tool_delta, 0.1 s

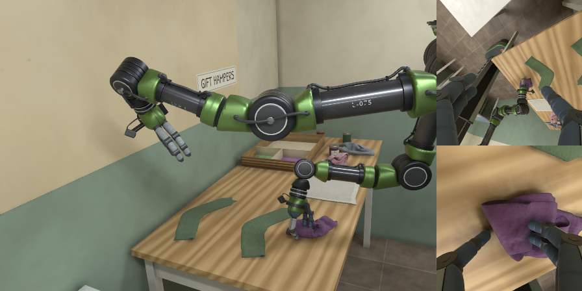R 251 695 1126, 15 98 16, 68 -22 70, 57, tips 0 -37 145, 12 37 146, -12 37 146. L -135 283 889, 47 88 -2, -36 21 91, 100, tips 0 59 145, 12 -58 147, -12 -58 147. Base. Camera 1500, -2 29 96, 100 8 0

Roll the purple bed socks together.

R500503501497500500491t500505500i500495500m500495500 L500500500500500500501t500500500i500500500m500500500 B500500500
